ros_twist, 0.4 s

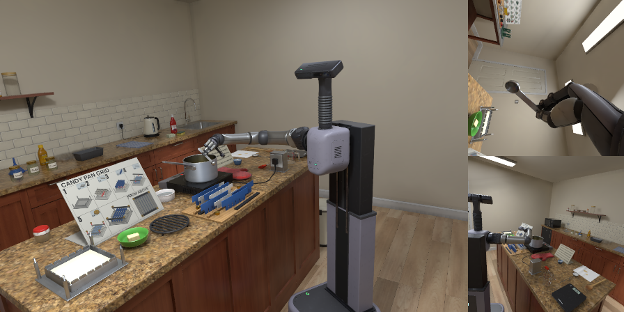R 580 -273 271, 83 39 -40, -11 81 57, 0, tips 11 34 104, 20 41 105, 5 43 106, -8 36 47. Base. Camera 1035 1227 657, -37 -90 -26, -92 40 -8

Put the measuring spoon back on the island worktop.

twist: {linear: {x: 0.000, y: 0.000, z: 0.000}, angular: {x: 0.00, y: 0.00, z: 0.00}}
gripper: {position: 0.000}
thumb: {thumb_x: 0.000, thumb_y: 0.000, thumb_z: 0.000}
index: {index_x: 0.000, index_y: 0.000, index_z: 0.000}
middle: {middle_x: 0.000, middle_y: 0.000, middle_z: 0.000}
ring: {ring_x: 0.000, ring_y: 0.000, ring_z: 0.000}
cmd_vel: {linear: {x: -0.256, y: -0.140}, angular: {z: 0.124}}
